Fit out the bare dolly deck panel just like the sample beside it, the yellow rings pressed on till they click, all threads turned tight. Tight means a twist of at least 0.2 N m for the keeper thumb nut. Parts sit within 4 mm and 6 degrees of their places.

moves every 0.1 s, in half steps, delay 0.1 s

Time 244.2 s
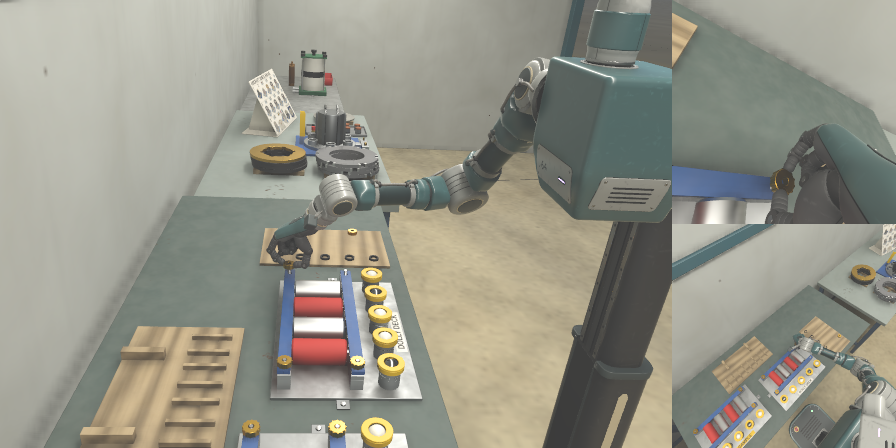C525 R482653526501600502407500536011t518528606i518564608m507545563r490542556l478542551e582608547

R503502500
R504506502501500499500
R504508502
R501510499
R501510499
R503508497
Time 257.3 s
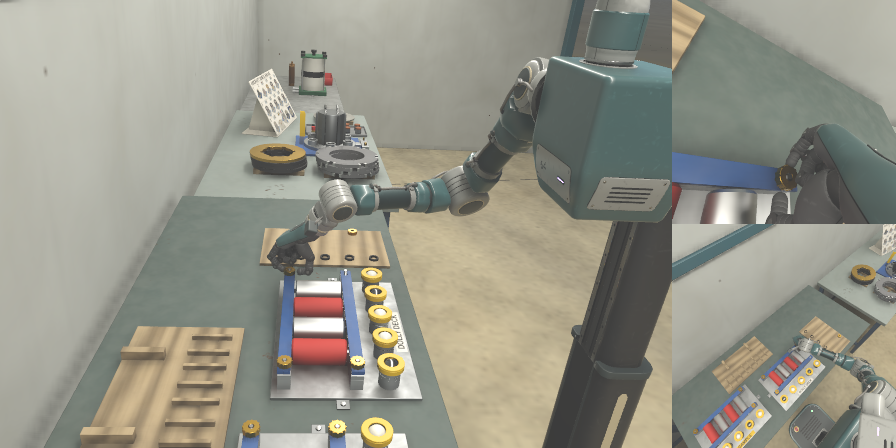C525 R484657524505600500407504536017t517526607i516572609m507544574r490541566l479539559e582608546

R515500513i500492498
R525502521i501491497
R532502519i501490497
R501502518i501490496
R453502520i501492497
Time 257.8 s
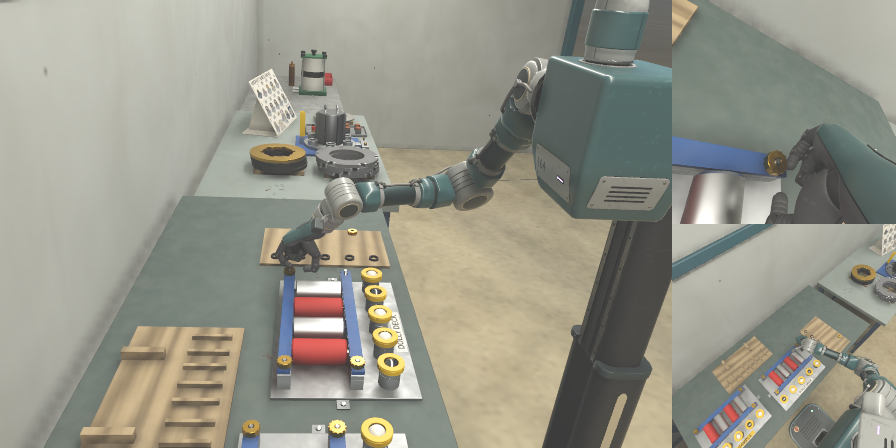C525 R487657530505600500407504536013t517526607i518564607m507544574r490541566l479539559e585606550

R449502507i499500500
R482500487i499504502
R504498477i499505502
R505498476t504501499
R504496477t506500500
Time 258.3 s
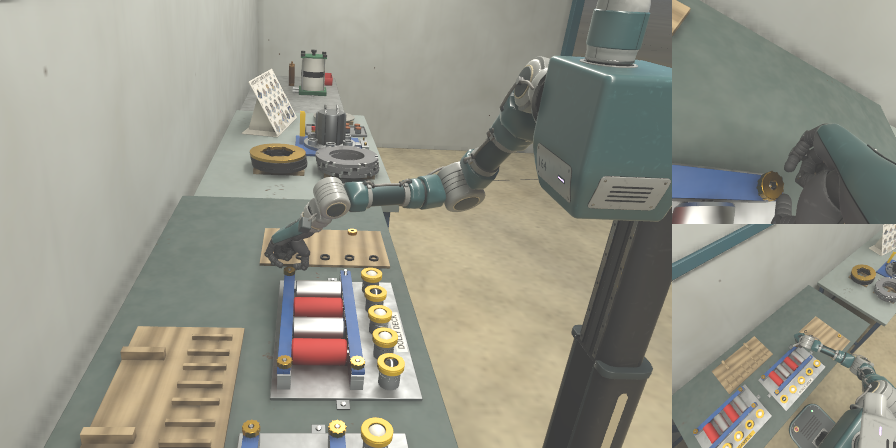C525 R481658529505600501407505536014t512527606i517567608m507544574r490541566l479539559e580607547

Rt508500500i500501500
hold
Rt510500499
Rt511499499i500501500
R505496487t512498499
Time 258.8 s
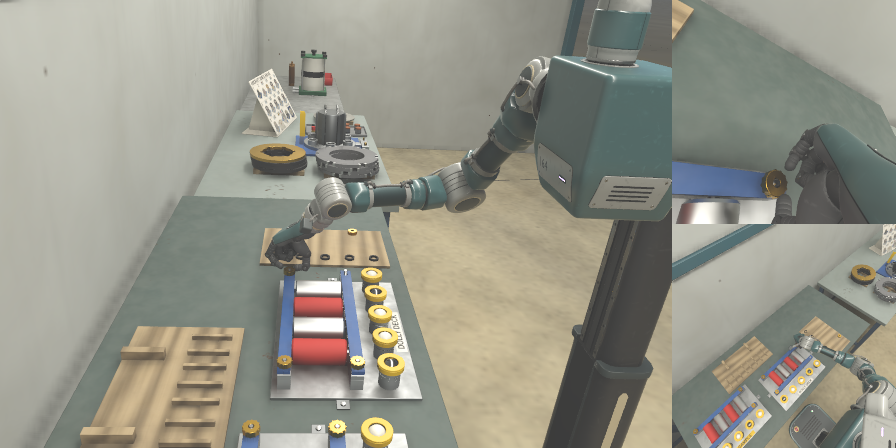C525 R482658529505600501407505536015t514526607i517568608m507544574r490541566l479539559e580607547

R513496488i500501500
R509496486t509499499
R502498490t500500499
R499498493t495500501
Rt493500501
